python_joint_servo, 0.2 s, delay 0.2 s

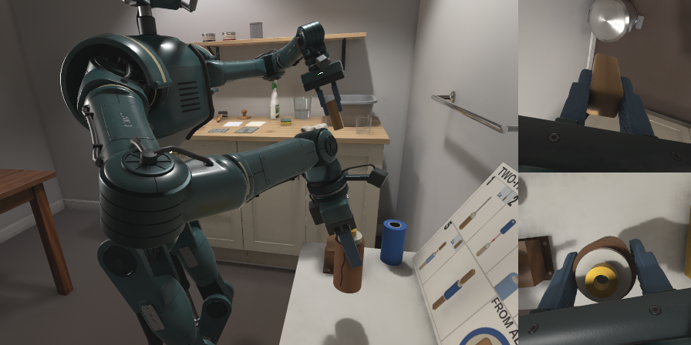R joints 59 57 -73 115 -127 77 60, 470 -246 951, 35 -2 -94, -4 -100 0, 51. L joints 91 45 -74 112 -99 95 145, 473 163 1149, 32 -5 -95, -93 18 -32, 27. Torso joints 477. Base. Camera 365 -767 1291, -11 94 -34, 99 10 -4
right.servo_j([1.024, 0.997, -1.270, 2.003, -2.214, 1.352, 1.046])
right.gripper.move(0.051)
left.servo_j([1.595, 0.787, -1.287, 1.963, -1.720, 1.664, 2.523])
left.gripper.move(0.027)
torso.move(0.477)
base.move(0.000, 0.000, 0.000)

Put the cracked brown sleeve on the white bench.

right.servo_j([0.939, 0.971, -1.304, 1.938, -2.299, 1.253, 1.053])
right.gripper.move(0.044)
left.servo_j([1.595, 0.788, -1.287, 1.964, -1.720, 1.664, 2.523])
left.gripper.move(0.019)
